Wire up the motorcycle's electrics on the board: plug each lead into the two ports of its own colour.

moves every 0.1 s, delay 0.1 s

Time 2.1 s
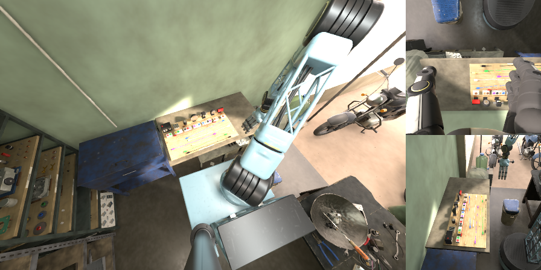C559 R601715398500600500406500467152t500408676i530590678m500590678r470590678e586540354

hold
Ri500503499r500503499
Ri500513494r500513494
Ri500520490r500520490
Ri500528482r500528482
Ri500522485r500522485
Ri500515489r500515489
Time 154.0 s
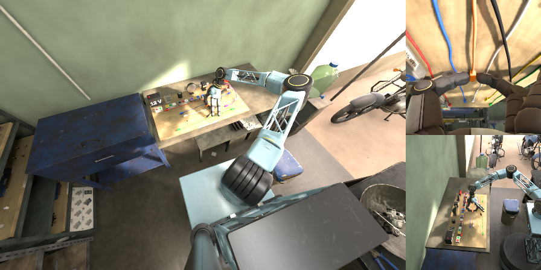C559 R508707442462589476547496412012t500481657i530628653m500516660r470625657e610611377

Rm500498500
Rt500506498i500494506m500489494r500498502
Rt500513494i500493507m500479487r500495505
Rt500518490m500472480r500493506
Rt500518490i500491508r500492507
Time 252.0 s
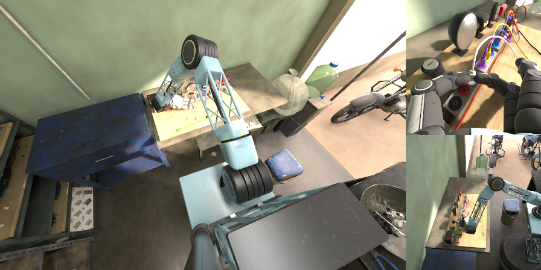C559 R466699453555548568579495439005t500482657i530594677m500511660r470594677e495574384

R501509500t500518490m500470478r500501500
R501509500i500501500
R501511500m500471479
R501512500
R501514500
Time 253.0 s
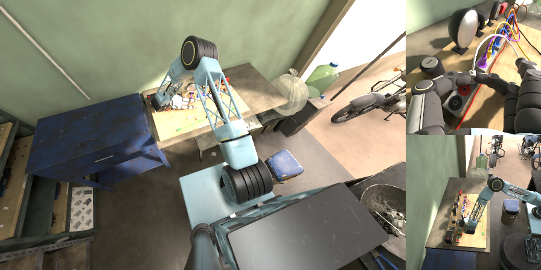C559 R466699453556549567579493439005t500483657i530594677m500511660r470594677e495575384

hold
hold
R501500499501500501500
R501499499t500513492m500476484
Rt500505498m500491496
R501499500t500499500m500499500
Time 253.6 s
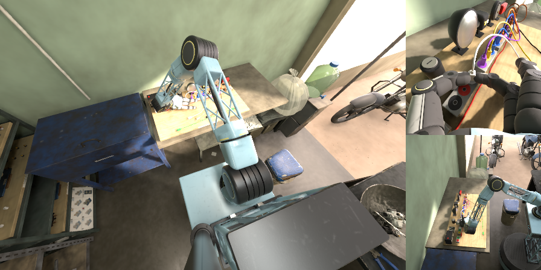C559 R466699453555549568579494439005t500483657i530594677m500511661r470595677e495574384

Rm500501500
Rt500499499
Rm500500499
Rt500498499m500502499
Rt500495500i500510495m500506499r500507497
Rt500495500i500517491m500508498r500521488
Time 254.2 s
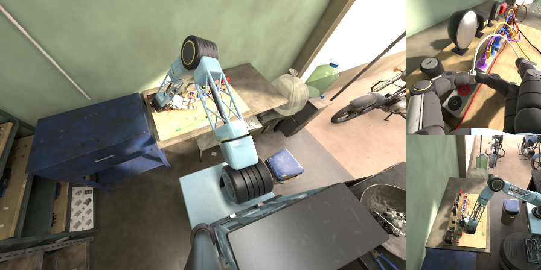C559 R466699453555549568579495439010t500480657i530594677m500513661r470595677e495574384

Rt500497500i500523486m500505499r500522487
Rt500500501i500519487m500502500
R499497499t500502501i500512491m500499501r500510492
R499494498i500508493m500500501r500506494
R498489496r500506494
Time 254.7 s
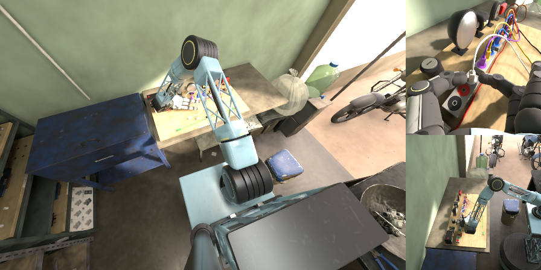C559 R466699453555549568579495439020t500476658i530620661m500519660r470617663e495574384

R497485495499499501500t500500499i500503497m500502500r500505495
R495482494495498502500t500499500r500504497
R493481493491497504500
R487483493485495507500
R482485492480492509500
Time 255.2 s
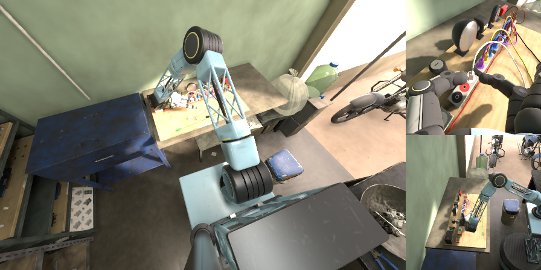C559 R464691450552555566581493442020t500477658i530624657m500521660r470625657e500565381

R474486490478490511500
R466487487476489513500e535489502
R458488485476488513500e532499507
R454488484477488514500
R450489482478487515500
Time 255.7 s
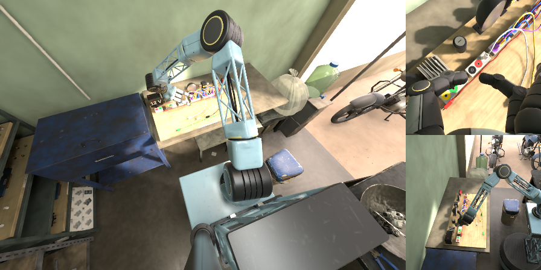C559 R444684442524588541593491464021t500477658i530624657m500521660r470625657e518558381

R448490481479487515500
R449492481480487516500
R449494481480487517500
R451495482481486518500
R454497484481486519500
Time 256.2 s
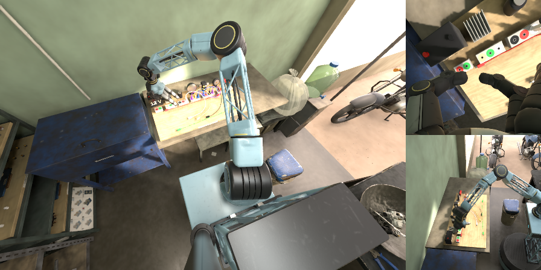C559 R416679431491599507599509487021t500477658i530624657m500521660r470625657e525574391

R461500486482487519500
R468502489483488520500
R477503492485489519500
R484504495487490517500
R490505497490493513500
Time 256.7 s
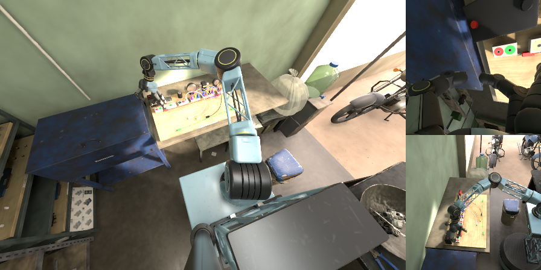C559 R398679424464590476593537502021t500477658i530624657m500521660r470625657e529596398

R496504499493496508500
R499502499496498504500
hold
hold
hold
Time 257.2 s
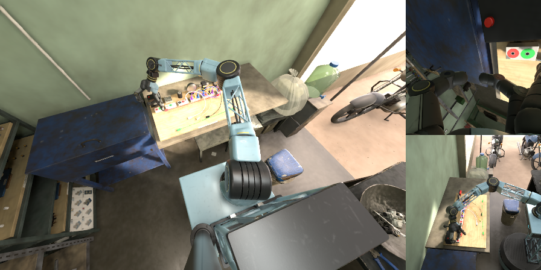C559 R395680423455581463587550504021t500477658i530624657m500521660r470625657e531609401

R500504501
R501510502
R501514502
R501515501
R500514500
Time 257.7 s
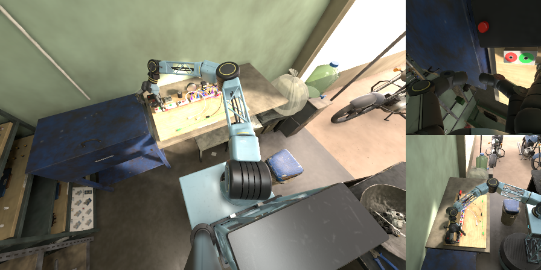C559 R396684424455581463587550504021t500477658i530624657m500521660r470625657e531612401

R500513500
R501509500
R501506500
R500503500
hold
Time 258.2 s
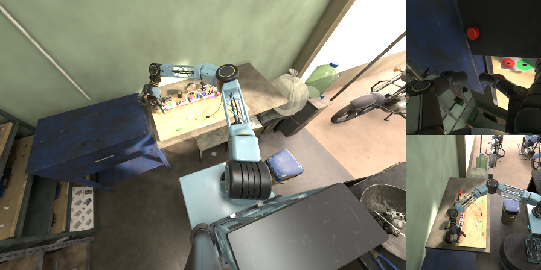C559 R396690424455581463587550504021t500477658i530624657m500521660r470625657e531615401

hold
hold
R501500498
R502500495
R504500492
R505500491
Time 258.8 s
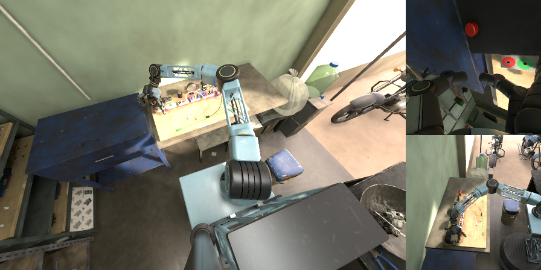C559 R396690423455581463587550504021t500477658i530624657m500521660r470625657e531615401

R505500491
R506500492
R507499495
R509499499
R510500502
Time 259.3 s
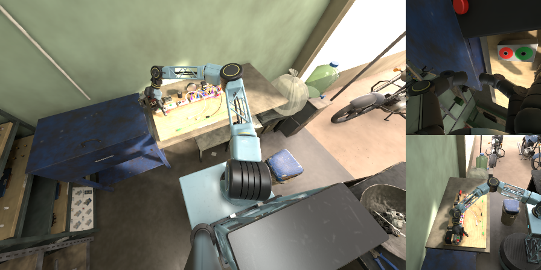C559 R400690419455581464587550504021t500477658i530624657m500521660r470625657e536614401

R510500503
R510500501
R509500498
R508501494
R507502489
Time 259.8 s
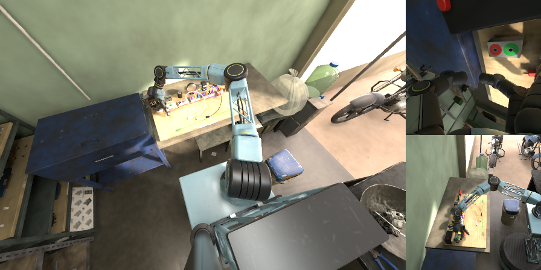C559 R405690419455581464587550504021t500477658i530624657m500521660r470625657e541613401

R507502484
R507501481
R505501484500500501500
R504501489
R502501494
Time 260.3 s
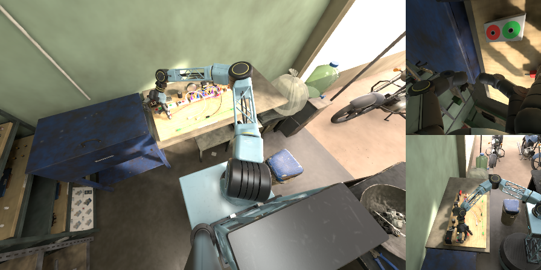C559 R408691411455582464586550505021t500477658i530625657m500521660r470625657e547611401

hold
hold
R499498501
R499494501
R498487503
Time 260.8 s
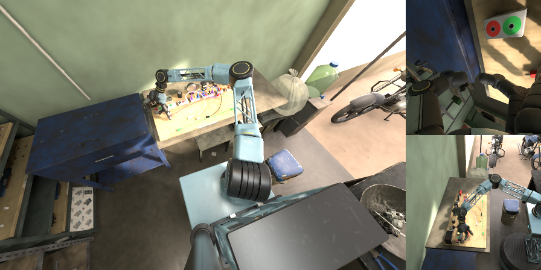C559 R408690410455582464586550505021t500477658i530625656m500521660r470625657e547611400

R498482504
R498479504499502498500
R500479504499504496500
R502482503499509493500
R507488502498514489500
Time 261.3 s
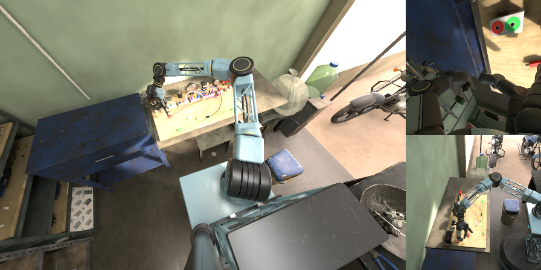C559 R408680412456583465588547499021t500477658i530625657m500521660r470625657e546605400

R513496502498519486500
R519502502498522484500
R525508502498524483500
R528512502499525483500
R529514503500526484500
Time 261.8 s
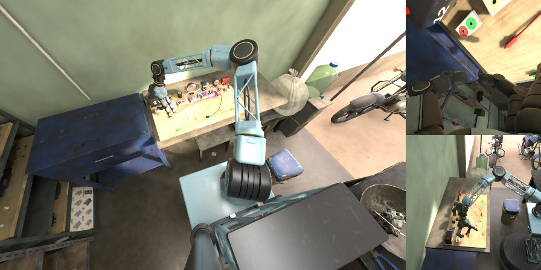C559 R418681414469592477590520461021t500477658i530625657m500521660r470625657e544585395

R529514502501526485500
R527514501502527486500e484462483
R523512501503527486500
R518509501503524488500
R512506501503520490500
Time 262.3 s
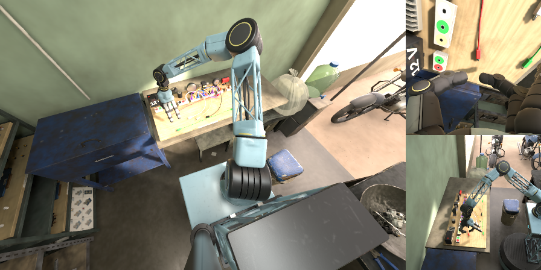C559 R433688415486599491562501421021t500477658i530625657m500521660r470625657e538565387

R507504500502515493500
R503502500501509495500
R501501500501504497500
hold
hold
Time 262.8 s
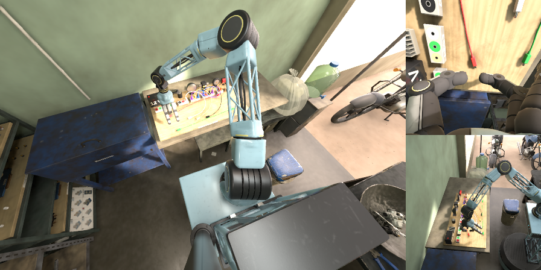C559 R436690415494600496545499410021t500477658i530625657m500521660r470625657e530558383

hold
R500501500498498502500
R501502500496496504500
R502507501494493508500
R502511501492490511500
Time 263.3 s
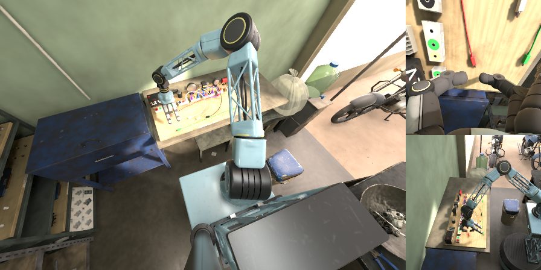C559 R436691415491599492549497413021t500477658i530625657m500521660r470625657e532560384

R503516501490489514500
R503520501489488515500e537548519
R502522501491490514500e529546516
R501521500494493511500
R501520500496496507500
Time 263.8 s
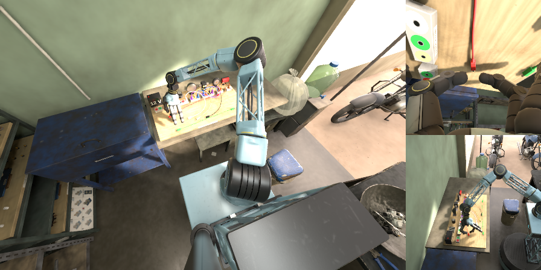C559 R436701415471591472566497425021t500477658i530625657m500521660r470625657e550582394

R501518500498498503500
R499513500
R500509500
R501508499
R501507499
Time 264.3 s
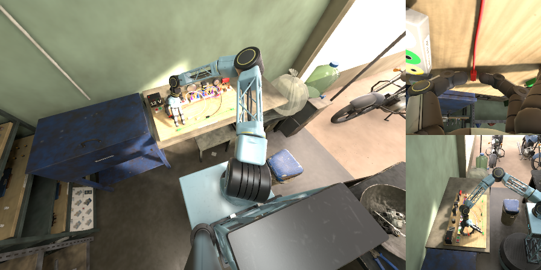C559 R436707415469589467568497427021t500477658i530627655m500521660r470625657e552593397

R501506499i500497503
Rt500500501i500496504
hold
Ri500495505
R502506499501500503500t500501501i500496504m500498500
Rt500504501i500497503m500495500
Ri500497502m500495500
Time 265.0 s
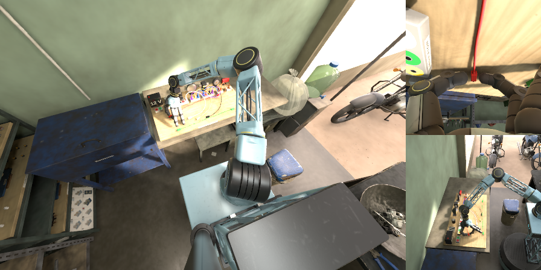C559 R436707415470589467568496427020t500478657i530627655m500521660r470625657e551593397

Rm500495500
R502506498t500504500m500494499
hold
Rt500504500i500499501m500495500
Rt500501499m500496498
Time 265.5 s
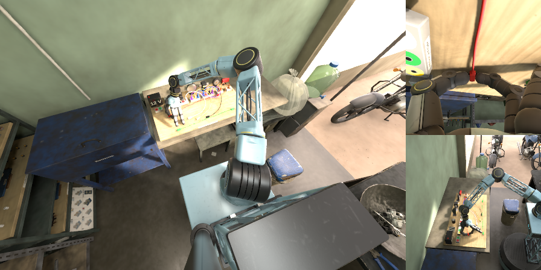C559 R436707415470589467568496427010t500480658i530626656m500513660r470625657e551593397

Rt500508495i500496504m500486491r500496504
Rt500515491i500492507m500476483r500493506
Rt500517490i500489509m500474481r500493506
R501501499t500518490i500490508m500473482r500492506
R501496499i500493506r500492506
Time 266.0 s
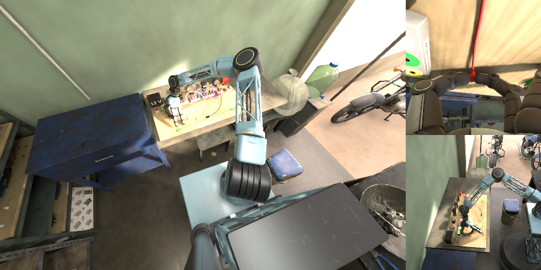C559 R436708415470589466568495427006t500482656i530626656m500511659r470619662e551593397

R500490500i500493506r500492506
R500484500i500493506m500473480r500492505
R500484499t500516491i500492506m500474482r500492505
R500488499t500513493i500492506m500478486r500492505
R500494500t500510495i500492506m500483490r500492505
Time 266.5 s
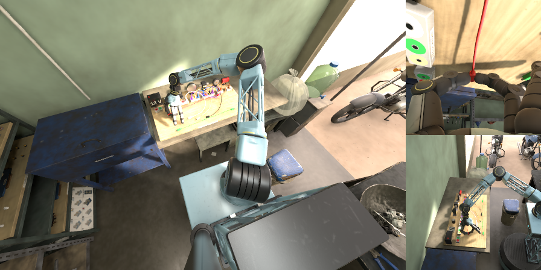C559 R436701415468589468568498427005t500483657i530616664m500511659r470606671e554589395

Rt500507497i500492505m500487493r500492504
R500499500i500492505r500496502
Ri500492505m500487492
Rt500508496i500492505r500498500
Ri500492504r500499500
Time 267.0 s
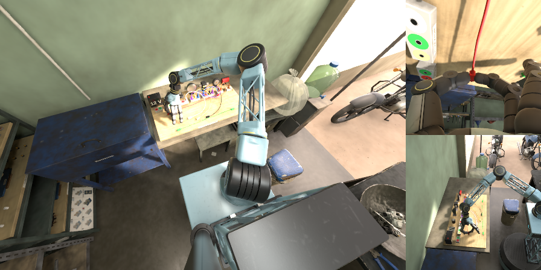C559 R436700415468589468568499427006t500482657i530605671m500511660r470599675e555589395

R500494500502501498500i500496502r500498500
R499487499505503495500i500497501r500498501
R498476497507504492500i500497501e487466490
R499468497509506489500t500509495m500485491e487464487
R499464497511507487500t500511494m500483489e479456483
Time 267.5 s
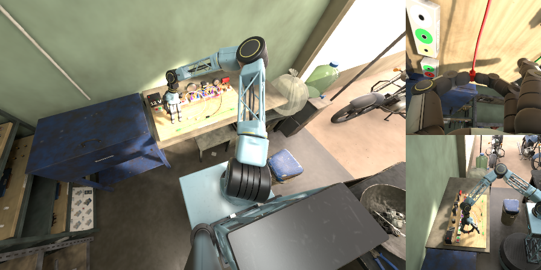C559 R436694414473593475565499424006t500482657i530597675m500511660r470595676e551580393

R497462496511507485500t500513493i500499500m500480487
R496460496511507485500t500514492m500477485
R497457495511508484500t500517490m500474481
R496449495511509482500t500517489m500472479
R494442494512509480500m500472480
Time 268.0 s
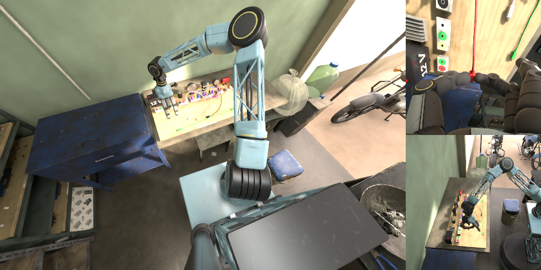C559 R436674413496600497553499415005t500483657i530595676m500511660r470595676e536553380

R492439492511509479500
R492438491510509479500t500517490
R491438490509509480500
R490439489508508481500
R490441488507508481500
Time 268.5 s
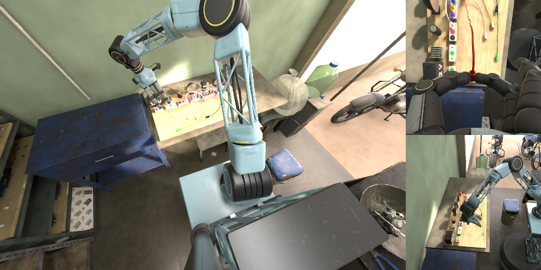C559 R433641410533594513538500407005t500483657i530595676m500511660r470595676e512536362

R491445489506508481500
R492452491505507482500e463507490
R496462494504506484500e468509492
R503478499503505486500e474505490
R509494503503503489500e480501489
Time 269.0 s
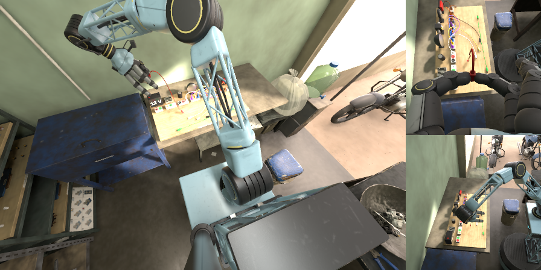C559 R429612405561577516525500403005t500483657i530595676m500511660r470595676e493535354

R515513509502501493500e487498490
R520528515501501496500t500516490e492499494
R523539518501500497500t500513492i500498501m500477484r500498501e498504504
R525547520500499497500t500514492i500499501m500476484r500499500e502510513
R527550521500499497500t500516491m500474481e504513518
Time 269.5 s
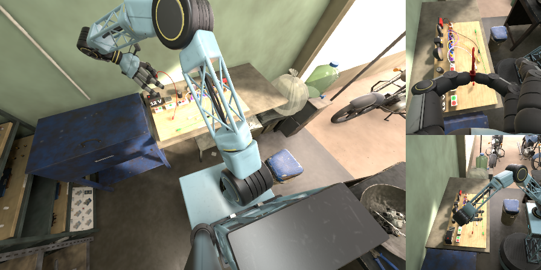C559 R438620410571568516522500402005t500483657i530595676m500511660r470595677e487536351

R528551522501499497500t500517489m500472479
R528551522501499497500
R529551522501499497500t500517490r500501500
R530551522501498496500
R529549521502497495500
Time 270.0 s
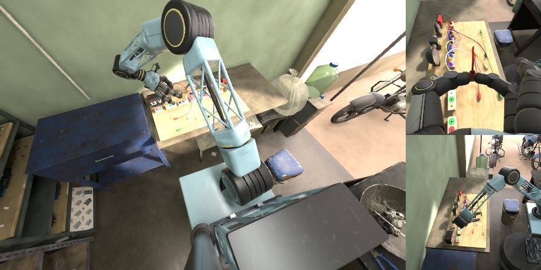C559 R454649422575563518523500403005t500483657i530594677m500511660r470594676e489545362

R527546521502497495500
R526537520502497496500
R521517516501497497500
R514495512501497498500
R505472510501497498500t500516490m500472480
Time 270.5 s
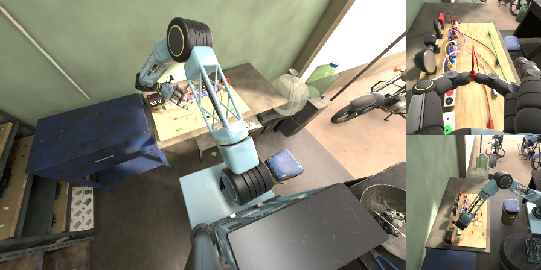C559 R468669433580556523528500404005t500483657i530594677m500511660r470595677e488556370

R497463511500494499500t500513492i500498500m500477484r500498501
R490472514500489499500t500510494i500495502m500482488r500495502
R487491518500484499500t500507496i500496501m500485491r500496501
R485518520500480498500i500500501r500499500
R486538519500478497500t500508496i500503499m500484490r500502499
